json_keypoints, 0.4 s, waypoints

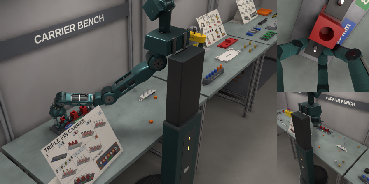R 499 411 36, 2 -2 -100, -100 1 -2, 21, tips 0 -39 153, 8 4 150, -7 4 152. Base. Camera -856 1192 1174, 57 -64 -52, -75 -66 -1
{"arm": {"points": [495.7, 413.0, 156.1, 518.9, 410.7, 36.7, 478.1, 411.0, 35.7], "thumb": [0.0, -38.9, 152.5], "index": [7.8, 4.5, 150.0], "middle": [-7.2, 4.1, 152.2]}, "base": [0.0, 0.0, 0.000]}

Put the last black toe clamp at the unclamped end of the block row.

{"arm": {"points": [495.6, 412.9, 156.5, 521.8, 410.6, 37.1, 475.1, 410.9, 36.0], "thumb": [0.0, -42.1, 152.9], "index": [10.6, 6.2, 150.2], "middle": [-10.2, 5.7, 152.5]}}
